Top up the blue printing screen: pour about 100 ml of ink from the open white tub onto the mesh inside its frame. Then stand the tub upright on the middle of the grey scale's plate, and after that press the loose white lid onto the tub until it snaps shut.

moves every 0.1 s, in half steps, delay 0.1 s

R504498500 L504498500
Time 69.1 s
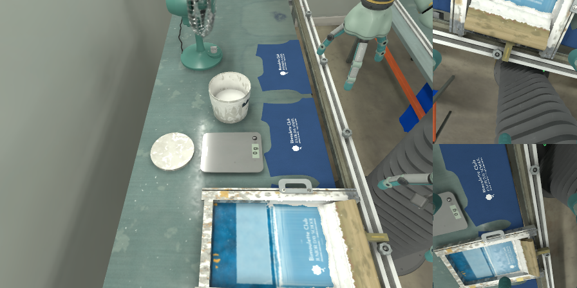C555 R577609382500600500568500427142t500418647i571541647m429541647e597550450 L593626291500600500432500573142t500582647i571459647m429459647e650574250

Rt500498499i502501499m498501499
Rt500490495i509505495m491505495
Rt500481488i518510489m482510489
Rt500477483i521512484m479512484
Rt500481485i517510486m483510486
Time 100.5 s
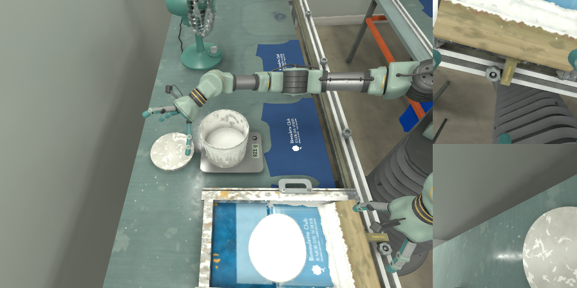C555 R442666377424537446531593522142t500392628i594555630m405555629e557653415 L593664291500600500432500573142t500582647i571459647m429459647e650611249

R504534500e495544492 L502536501e498544506
R506518500 L503520499e498526506
Le499514502
L504498500
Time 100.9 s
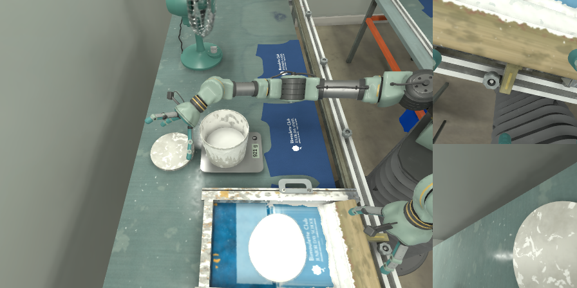C555 R442671377424537446531593522142t500392628i594555630m405555629e557659415 L593669291500600500432500573142t500582647i571459647m429459647e650616250

hold
hold
R504500500
hold
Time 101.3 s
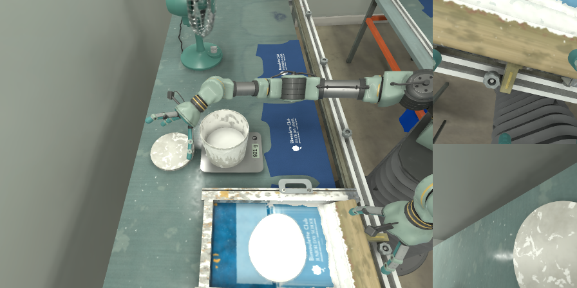C555 R442671377424537447531593522142t500392628i594555630m405555629e557659415 L593669291500600500432500573142t500582647i571459647m429459647e650616250

R504500500
R507512494500498500500
R508526490500494500500
R508536490
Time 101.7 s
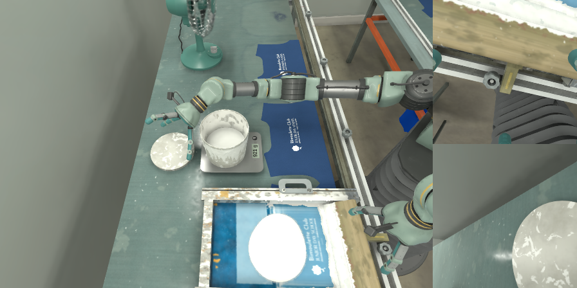C555 R442673376425538446530593522142t500392628i594555630m405555629e557659414 L593669291500600500432500573142t500582647i571459647m429459647e650616250

R507538492500494500500
R506534496
R505528498
R507516498
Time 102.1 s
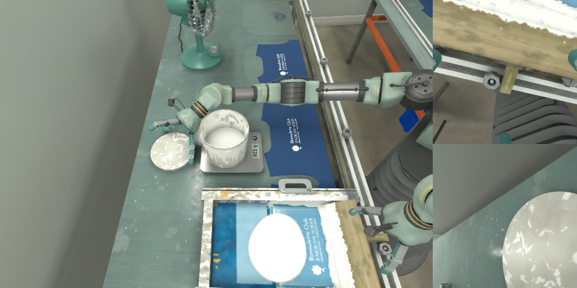C555 R443680375426538444530593523142t500392628i594555630m405555629e557661412 L593669291500600500432500573142t500582647i571459647m429459647e650616250

R506506500
hold
hold
Rt500502502i499500500m501500500
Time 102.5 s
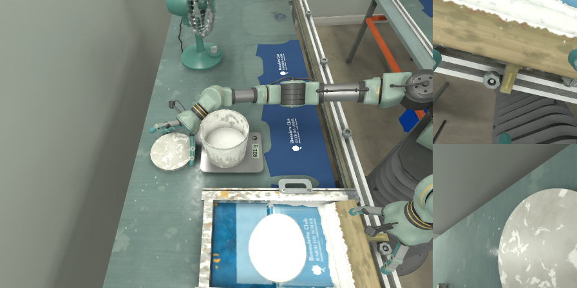C555 R443681375426538444530593523142t500392628i594554630m404555629e557662412 L593669291500600500432500573142t500582647i571459647m429459647e650616250

Rt500510509i491495506m509495506
Rt500513511i488494508m512494508
Rt500512510i489494508m511494508
Rt500505504i500501499m499501499
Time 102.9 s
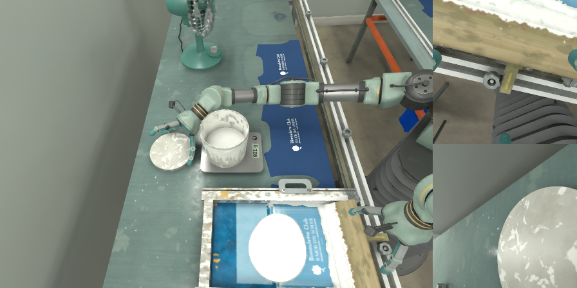C555 R443681375426538444530593523142t500404638i587549635m411550634e557662412 L593669291500600500432500573142t500582647i571459647m429459647e650616250

Rt500500499i499501500m501501500
Rt500502500i494498503m506498503
Rt500507503i487494508m513493508
Rt500512506i481490511m518490511
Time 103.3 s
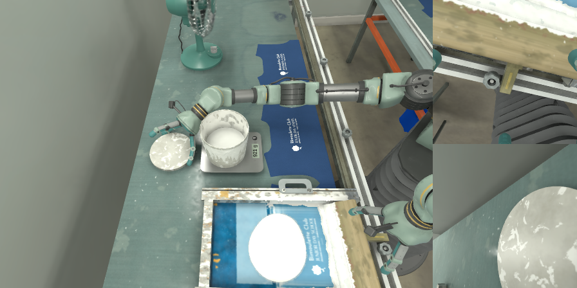C555 R443681375426538444530593523142t500408639i587548635m412549634e557662412 L593669291500600500432500573142t500582647i571459647m429459647e650616250

Rm518491510
Rt500509504i480492509m520492510
Rt500506502
Rt500506502i481496507m520494508
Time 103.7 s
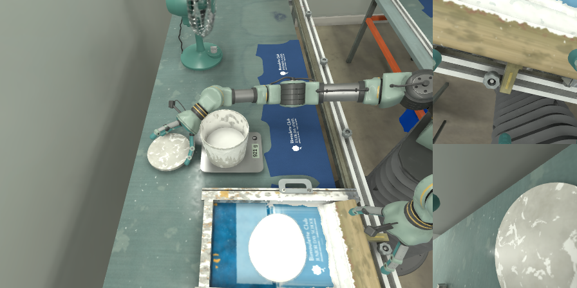C555 R443681375426538444530593523142t500420645i581540640m417543639e557662412 L593669291500600500432500573142t500582647i571459647m429459647e650616250

hold
Rt500501501i484498506m517495507
Rt500484494i500507499m501503501
Rt500484494i500508499
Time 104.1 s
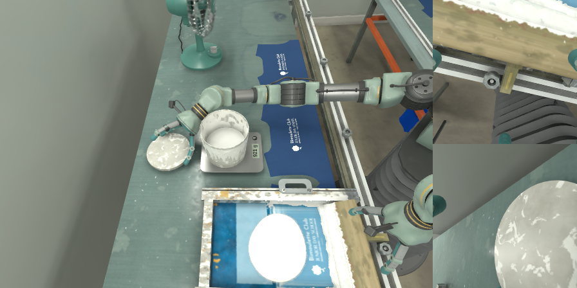C555 R443681375426538444530593523142t500419645i581539640m417543639e557662412 L593669291500600500432500573142t500582647i571459647m429459647e650617250

Ri500509499m502504502
Ri500510499m504503502
Ri500508498m505502502
Ri500509498m505501502
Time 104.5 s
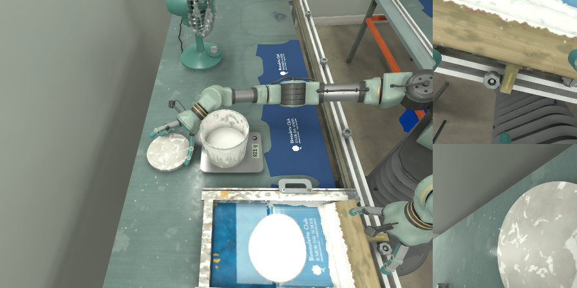C555 R443680375426537444529593524142t500407640i581542641m417548639e557662412 L593669291500600500432500573142t500582647i571459647m429459647e650617250

R506500502i500509498m505500502
R506488502i500510498m506499503
R506476502i499510498
R506460502i498511498
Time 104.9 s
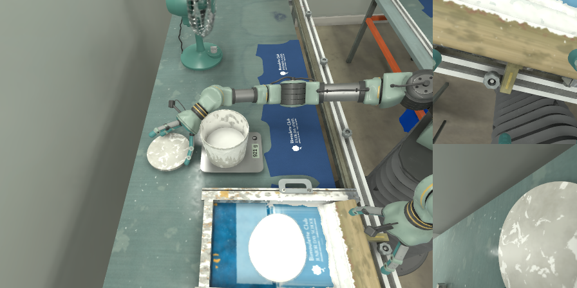C555 R443679375426538444529593524142t500407640i582547640m419548640e557661412 L593669291500600500432500573142t500582647i571459647m429459647e650617250

R506450500i498508498m505498502
R507448498i497503500m505498502
R507458498i495501501
R507472498i494499502m503498501
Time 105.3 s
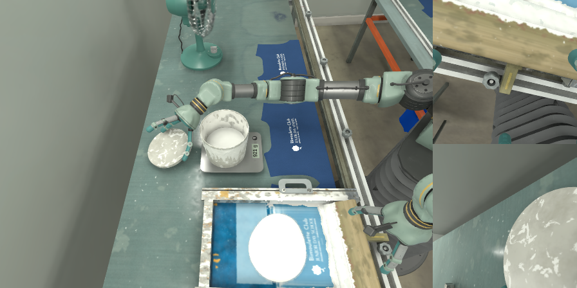C555 R443672375426538444530593523142t500407640i581555637m422547641e556658414 L593669291500600500432500573142t500582647i571459647m429459647e650616250

Ri498494503m499499500
R504494500i502493502m497500499
Ri502494501m496501498
hold
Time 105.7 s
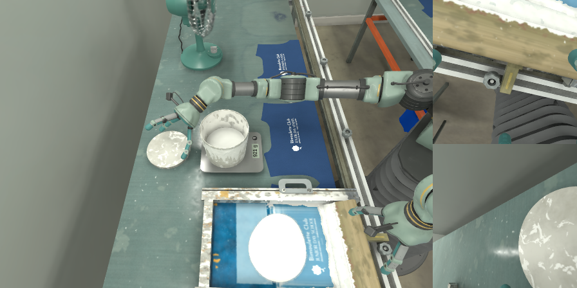C555 R443671375426538444530593523142t500407640i580548640m421546641e556657413 L593669291500600500432500573142t500582647i571459647m429459647e650616250

Ri500498500
hold
hold
hold
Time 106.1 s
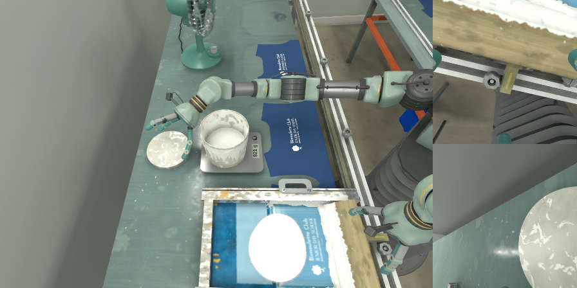C555 R443671375426538444530593523142t500407640i580546640m420547640e556657413 L593669291500600500432500573142t500582647i571459647m429459647e650616250

R506496500
hold
hold
R506496500t500499499i501501499m499500499
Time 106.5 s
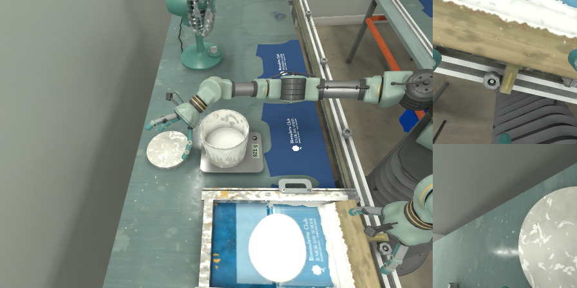C555 R443671375426538444530593523142t500407640i580546640m420547640e556657413 L593669291500600500432500573142t500582647i571459647m429459647e650617250

R504498501500502500500t500491492i509505493m491505493
R501500503500504500500t500484487i515509489m485509489
R497504507500508500500
R495506509500510500500
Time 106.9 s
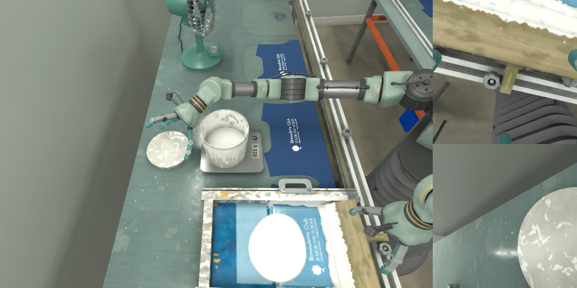C555 R442672375425538445530593522142t500393629i593554631m407554631e556658413 L593669291500600500432500573142t500582647i571459647m429459647e650616250

R492508510500510500500
R493508508499508502500m499500499
R495506507499508502500i501500499
R498502506
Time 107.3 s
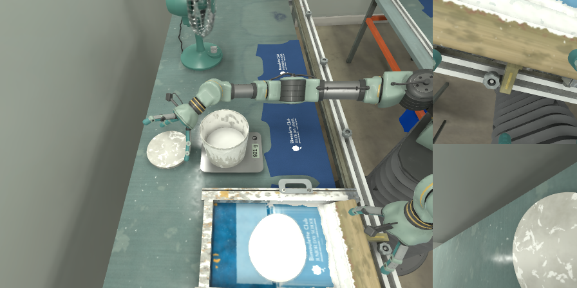C555 R440674377423537449531593521142t500391627i595555629m405555629e556658412 L593669291500600500432500573142t500582647i571459647m429459647e650616250

R501500503500504500500
hold
hold
hold
